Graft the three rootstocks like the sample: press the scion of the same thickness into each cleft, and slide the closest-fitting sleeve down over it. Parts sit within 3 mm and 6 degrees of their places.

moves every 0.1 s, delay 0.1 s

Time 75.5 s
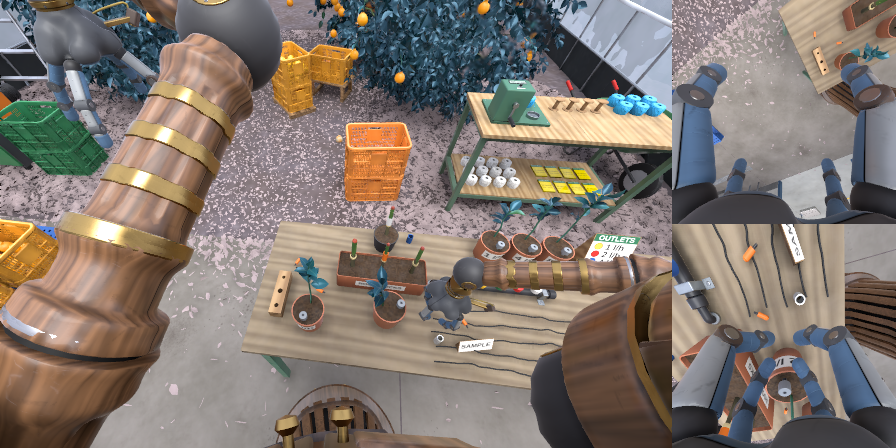C553 R584726328499600500409499459044t500469679i532500679m500532679r468500679e658592290 L382577390500600500599500513195t500610679i610500679m500390679r390500679e468527336

R519533471500498499500e502517475
R513529479e499517482
R507524488500499500500e498520482
R503513494e498513489
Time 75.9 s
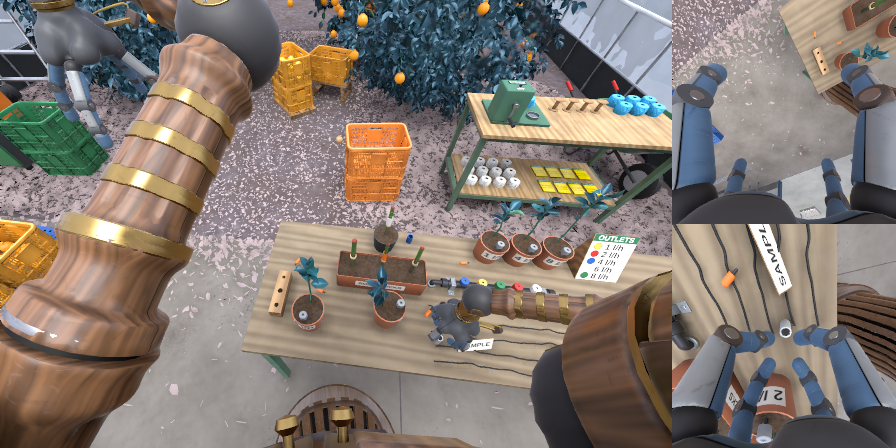C553 R592740318500600500410500456044t500469679i532500679m500532679r468500679e659601276 L381577390500600500599500513195t500610679i610500679m500390679r390500679e468527336

Re499505496
hold
hold
hold
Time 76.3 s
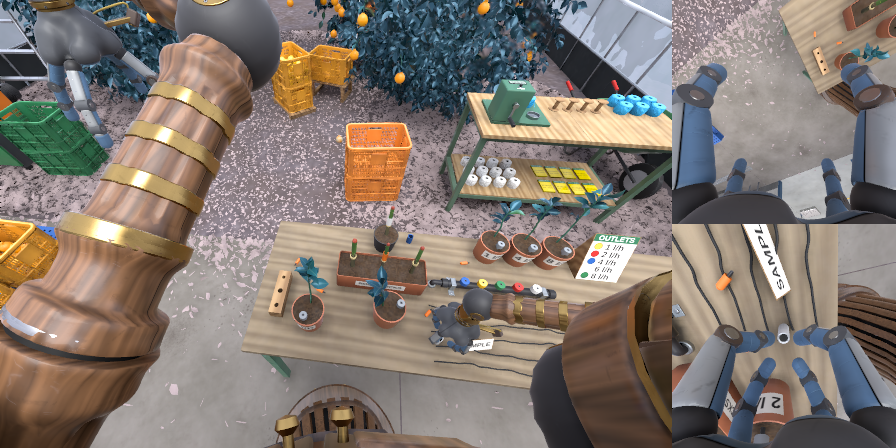C553 R592742317500600500410500456044t500469679i532500679m500532679r468500679e659605272 L382577390500600500599500513195t500610679i610500679m500390679r390500679e468527336

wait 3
R500510499e496511499
R500521499e492522494
R499524499e491525492
R499522499e491522493
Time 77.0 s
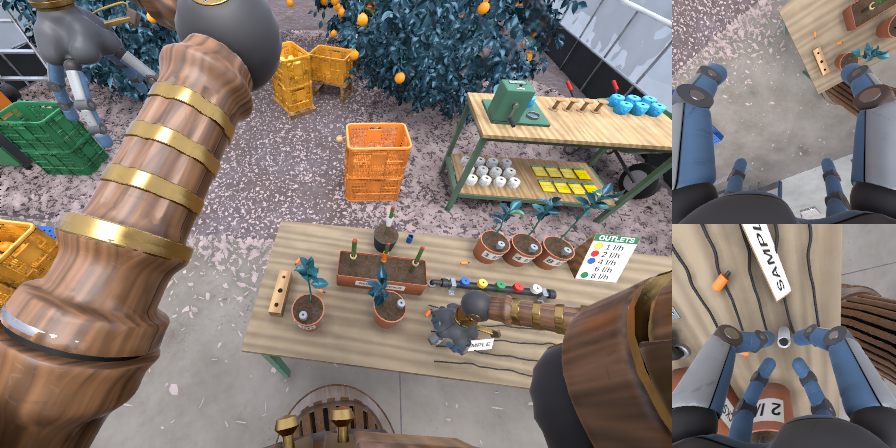C553 R593747317500600500410500456044t500469679i532500679m500532679r468500679e658609270 L382577390500600500599500513195t500610679i610500679m500390679r390500679e468527336

R499518499e492518495
R499513499e493514496
R499507499
hold
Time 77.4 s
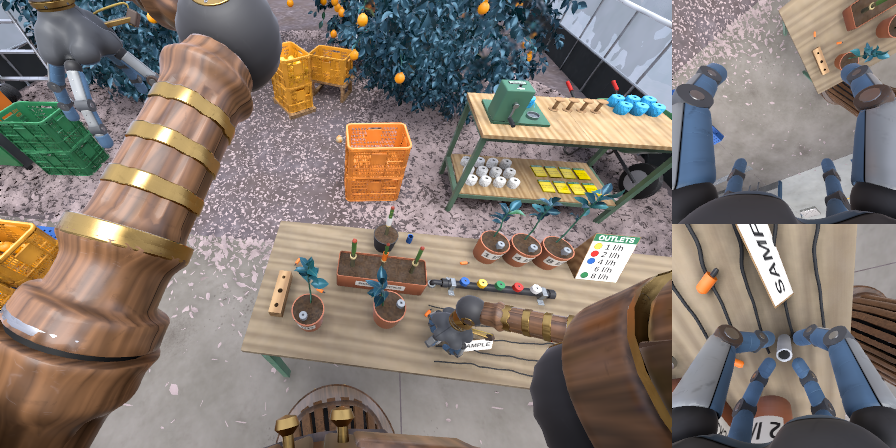C553 R592756317500600500410500456044t500469679i532500679m500532679r468500679e654617267 L382577390500600500599500513195t500610679i610500679m500390679r390500679e468528336

hold
Rt500503500i496500500m500496500r503500500
Rt500505500i494500500m500494500r506500500
Rt500505500i494500500m500494500
Rt500505500i494500499m500494499r506500499
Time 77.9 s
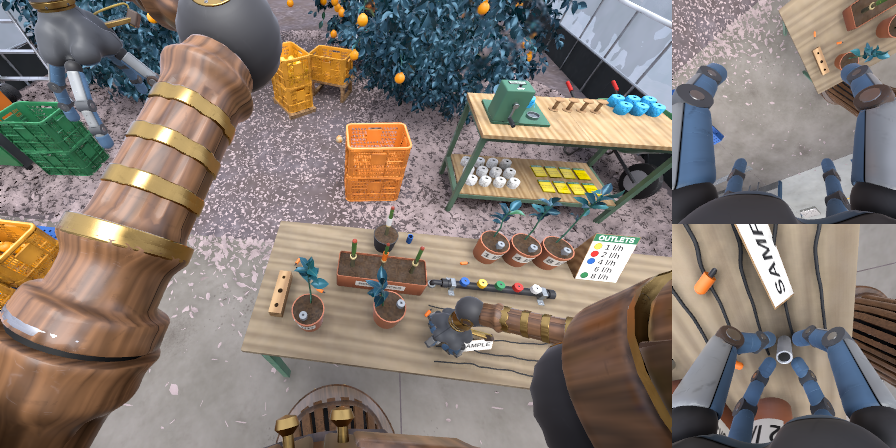C553 R593756317500600500410500456038t500471679i529500679m500529679r470500679e654618267 L382578390500600500599500513195t500610679i610500679m500390679r390500679e468528336

Rt500505500i494500499m500494499r506500499
Rt500505500i494500500m500494500r505500500
Rt500505500i495500500m500495500r505500500
Rt500505500i495500500m500495500r505500500
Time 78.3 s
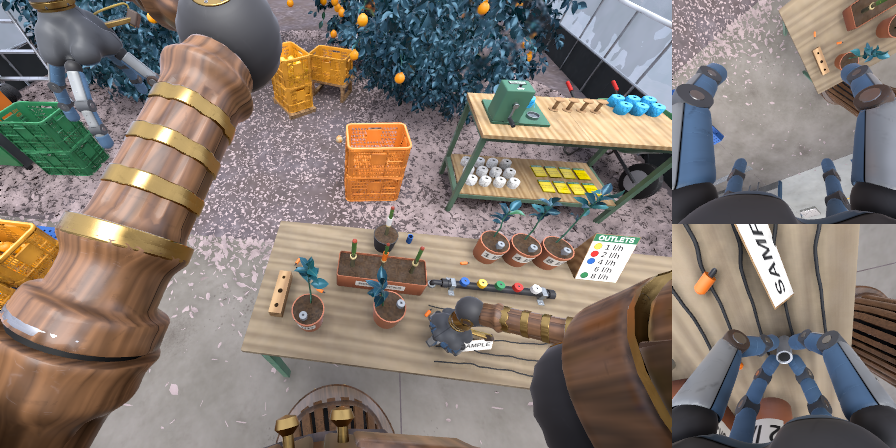C553 R593756317500600500410500456025t500478679i522500679m500522679r477500679e654618267 L382578390500600500599500513195t500610679i610500679m500390679r390500679e468528336

Rt500505500i494500500m500494500r505500500
Rt500501499i498500499m500498499r502500499
Rt500506496i490500494m500490494r509500495
Rt500512492i482500488m500482488r517500489
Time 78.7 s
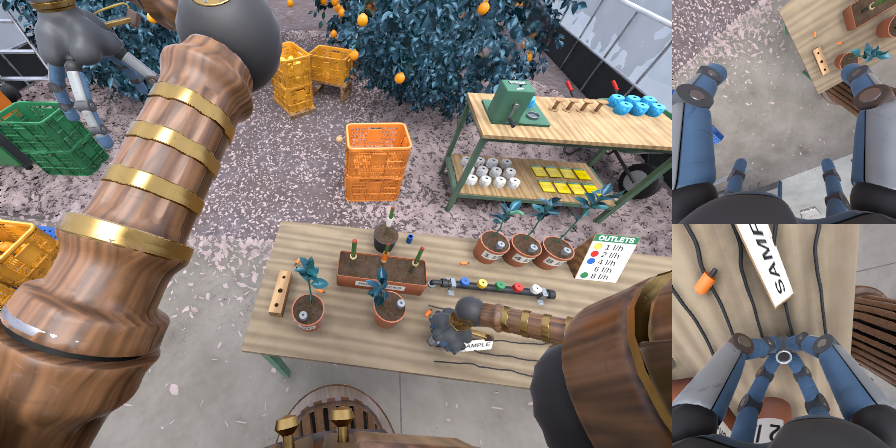C553 R593756317500600500410500456019t500480679i519500680m500519680r480500679e654618267 L382578390500600500599500513195t500610679i610500679m500390679r390500679e468528336

R499498499t500515491i478500486m501478486r522501486
R499489499i479500487m501479487r521501487
R500479499i480500488
R500474499r520501488
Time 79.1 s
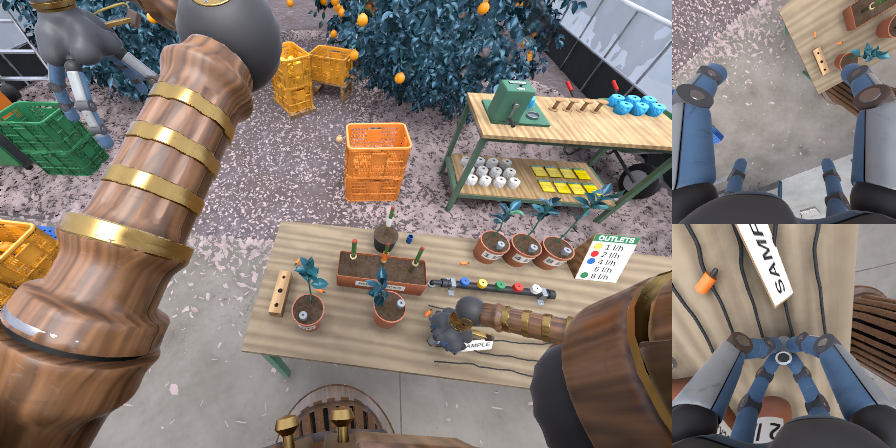C553 R593754317500600500410500456016t500482678i518500678m499518678r482499678e655617267 L382578390500600500599500513195t500610679i610500679m500390679r390500679e468528336

R499475498i480499488
R499484498
hold
hold
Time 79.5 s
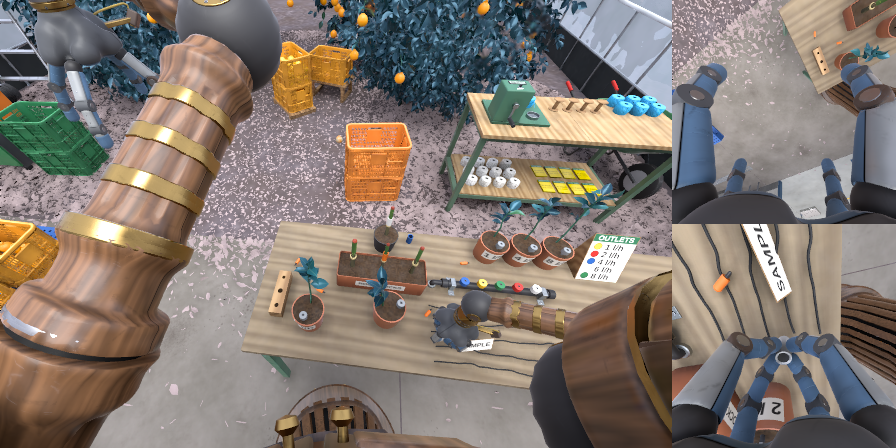C553 R593745317500600500410500456016t500482678i518500678m499518678r482499678e658610266 L382578390500600500599500513195t500610679i610500679m500390679r390500679e468528336

hold
hold
hold
R497489507t500511494i484499491m502483491r516501491e500498506
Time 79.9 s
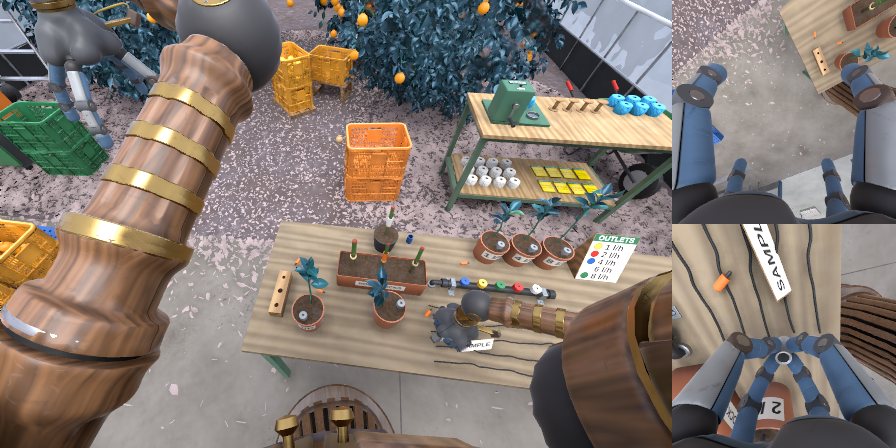C553 R593745317500600500410500456016t500482678i518500678m499518678r482499678e658610266 L382578390500600500599500513195t500610679i610500679m500390679r390500679e468528336

R494478517t500509496i487499493m502487493r513501493
R491469524t500507496i490499494m502489494r511501494
R489464529t500506497i491499495m501490495r509501495
R490462531t500506497i492499496m501492496r508501496
